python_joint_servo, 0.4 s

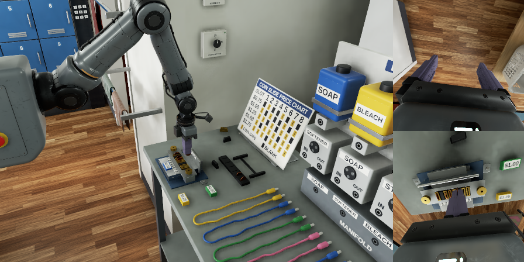R joints 20 138 -92 123 -20 13 -9, 41 -620 99, 0 -1 -100, -100 -4 0, 1. L joints 33 -12 -13 73 -9 -108 25, 579 58 33, 0 0 -100, 0 100 0, 94. Torso joints 557. Base. Camera -916 -289 786, 80 -31 -51, -37 -93 -1
right.servo_j([0.356, 2.407, -1.603, 2.144, -0.345, 0.233, -0.149])
right.gripper.move(0.001)
left.servo_j([0.574, -0.206, -0.224, 1.282, -0.152, -1.890, 0.445])
left.gripper.move(0.094)
torso.move(0.557)
base.move(0.000, 0.000, 0.000)

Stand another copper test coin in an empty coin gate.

right.servo_j([0.358, 2.356, -1.588, 2.200, -0.350, 0.140, -0.104])
right.gripper.move(0.000)
